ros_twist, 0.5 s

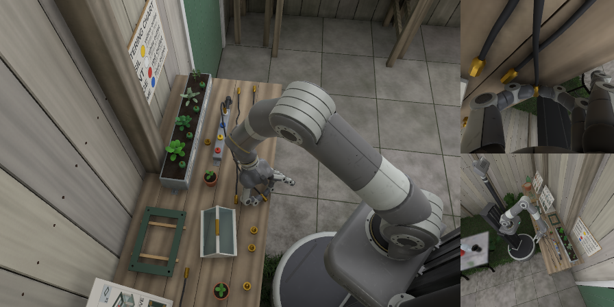R 432 63 6, -38 1 -92, -15 -99 5, 6, tips 0 -18 157, 30 108 170, 0 12 160, -30 109 169. Base. Camera 164 471 1150, 36 -35 -87, -73 -68 -3

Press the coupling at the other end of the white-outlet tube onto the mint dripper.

twist: {linear: {x: 0.000, y: 0.000, z: 0.034}, angular: {x: 0.00, y: 0.00, z: 0.00}}
gripper: {position: 0.000}
thumb: {thumb_x: 0.000, thumb_y: 0.006, thumb_z: -0.004}
index: {index_x: 0.000, index_y: -0.007, index_z: 0.004}
middle: {middle_x: 0.000, middle_y: -0.010, middle_z: -0.009}
ring: {ring_x: 0.000, ring_y: -0.024, ring_z: 0.014}
cmd_vel: {linear: {x: 0.000, y: 0.000}, angular: {z: 0.000}}
